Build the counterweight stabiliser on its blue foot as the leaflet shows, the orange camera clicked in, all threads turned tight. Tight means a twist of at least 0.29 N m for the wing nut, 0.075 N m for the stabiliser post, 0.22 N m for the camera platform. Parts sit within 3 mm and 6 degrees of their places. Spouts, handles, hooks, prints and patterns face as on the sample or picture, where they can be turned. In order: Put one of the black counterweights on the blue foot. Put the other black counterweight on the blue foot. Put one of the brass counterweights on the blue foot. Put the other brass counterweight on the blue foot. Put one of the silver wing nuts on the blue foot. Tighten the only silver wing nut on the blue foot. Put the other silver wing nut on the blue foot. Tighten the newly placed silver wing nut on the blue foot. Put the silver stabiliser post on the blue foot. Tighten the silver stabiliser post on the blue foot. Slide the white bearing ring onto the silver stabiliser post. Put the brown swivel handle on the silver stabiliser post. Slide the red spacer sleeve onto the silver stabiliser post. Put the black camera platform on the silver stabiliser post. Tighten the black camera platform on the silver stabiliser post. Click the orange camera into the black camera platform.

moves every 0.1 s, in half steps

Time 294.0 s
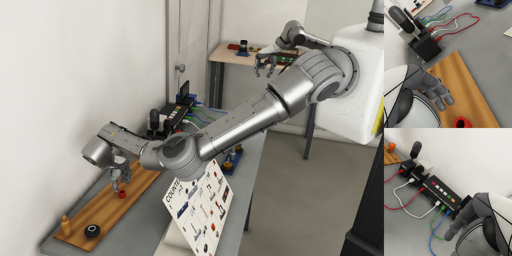C528 R584639647501600500401501517016t515528634i516573635m507546580r489543571e691612625 L439703519500600500469500405047t513481634i526417635m507418635r489456571e496625449

hold
hold
L502498499
hold
L502500499t500498500i500501500m500501500
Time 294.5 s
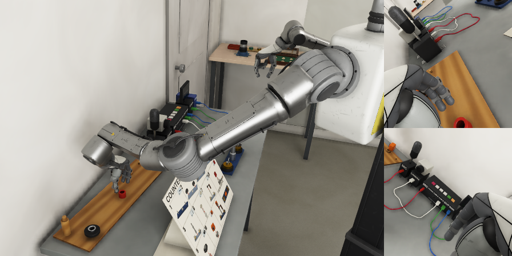C528 R584639647501600501401501517016t515528634i516573635m507546580r489543571e691612625 L439702519500600500469500405047t513481634i526417635m507418635r489456571e496625449

L502510499t501495500i500505500m500504500
L503520501m500504500
L503528501t501495500i500505500m500504500
L502530499t501496500i500505500m500504500
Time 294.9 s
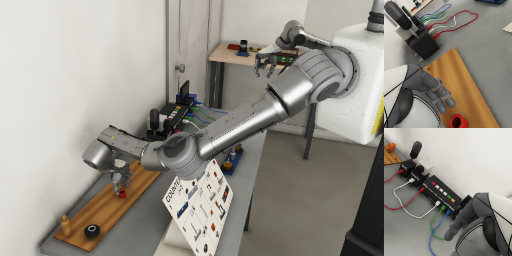C528 R584639647501600501401501517016t515528634i516573635m507546580r489543571e691612625 L439707519500600500469500405036t514475634i526423635m507423635r489456571e497627452

L504526499t501496500i500505500m500504500
L504516499t501496500i500505500m500504500
L504506499t501496500i500505500m500504500
Lt501496500i500505500m500504500
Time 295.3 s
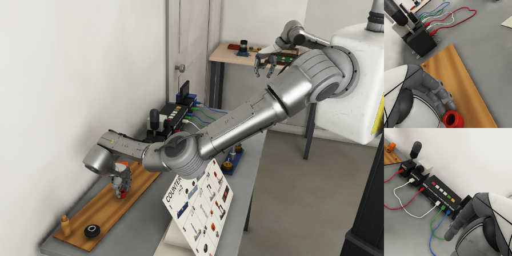C528 R584639647501600501401501517016t515528634i516573635m507546580r489543571e691612625 L439711519500600500469500405025t515470634i526430635m507428635r489456571e497628455

Lt501496500i500505500m500504500
Lt501496500i500505500m500504500
Lt500501500i499500500m500504500
Li500499500m500504501
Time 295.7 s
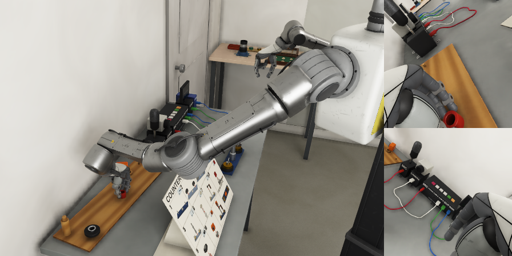C528 R584639647501600500401501517016t515528634i516573635m507546580r489543571e691612625 L439711519500600500469500405022t515470635i526432636m507432635r489456571e497628455

Lt500498499i500502499m500499500
Lt501492498i500505499m500500499
L502498499499500498500t501488497i499507498m500503498r500500497
Lt501491499i499505499m500503499
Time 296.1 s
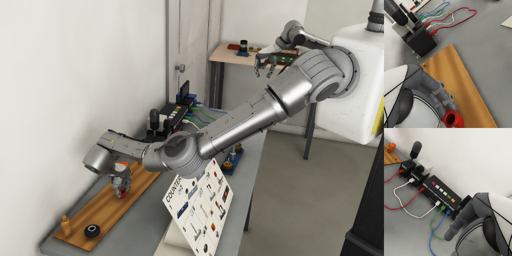C528 R584639647501600501401501517016t515528634i516573635m507546580r489543571e691612625 L439711519501600500469500405020t515468634i526432636m507432635r489456569e497628455

Lt501491499i499506499m500503499r500500497
Lt501491498m500503499r500500497
Lt501491498i499507498r500500497
Lt501491498r500500497
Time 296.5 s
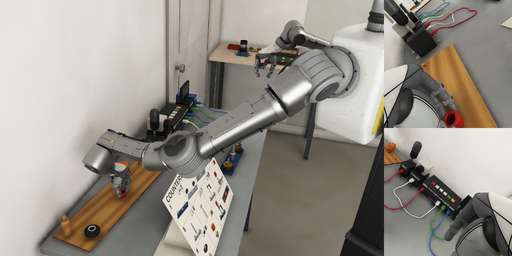C528 R584639647501600500401501517016t515528634i516573635m507546580r489543571e691612625 L439711519501600500469500405019t515468634i526433636m507432635r489456565e497628456

L504496499t501491498r500499497
L502484499
L503472501t501491497r500499497
L520462510500508500500
